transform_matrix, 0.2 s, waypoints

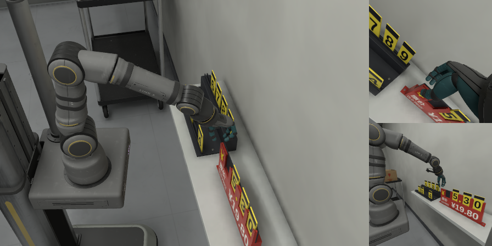R 476 18 166, -4 3 -100, 98 21 -3, 22, tips 13 22 104, 18 57 105, 3 56 105. Base. Camera 356 -789 1057, 1 70 -72, 100 -2 0
matrix: -0.211 0.977 -0.040 0.476 0.977 0.213 0.030 0.018 0.038 -0.033 -0.999 0.166; gripper: 0.022; thumb: 0.013 0.022 0.104; index: 0.018 0.057 0.105; middle: 0.003 0.056 0.105
base: 0.000 0.000 0.000

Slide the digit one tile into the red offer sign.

matrix: -0.219 0.974 -0.048 0.439 0.975 0.221 0.036 0.140 0.046 -0.039 -0.998 0.145; thumb: 0.012 0.022 0.104
base: 0.001 0.000 0.000
